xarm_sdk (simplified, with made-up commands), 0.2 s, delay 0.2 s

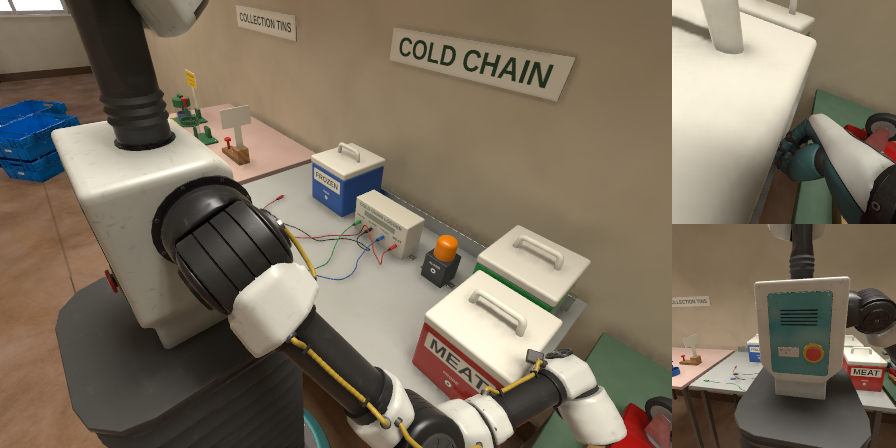R 500 -465 52, 1 37 -93, 100 0 0, 0, tips 15 42 123, 23 50 125, 6 50 124, -10 41 60, -21 40 55. Base. Camera -90 -460 771, 54 60 -60, 76 -65 4
arm.set_servo_cartesian([500.1, -465.3, 51.5, 179.8, -21.6, 89.8])
arm.set_gripper_position(0)
arm.move_thumb(15.1, 42.1, 123.3)
arm.move_index(23.5, 49.8, 125.3)
arm.move_middle(6.0, 50.1, 124.3)
arm.move_ring(-10.2, 41.2, 60.4)
arm.move_little(-21.2, 40.2, 55.0)
base.move(0.0, 0.0, 0.0)

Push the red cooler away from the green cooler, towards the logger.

arm.set_servo_cartesian([498.6, -447.5, 50.6, 180.6, -22.5, 90.0])
arm.move_thumb(15.0, 43.8, 122.7)
arm.move_index(23.0, 47.7, 124.6)
arm.move_middle(6.1, 50.2, 124.3)
arm.move_ring(-10.2, 41.1, 59.9)
arm.move_little(-20.9, 40.2, 54.7)
base.move(0.0, -0.1, 0.0)
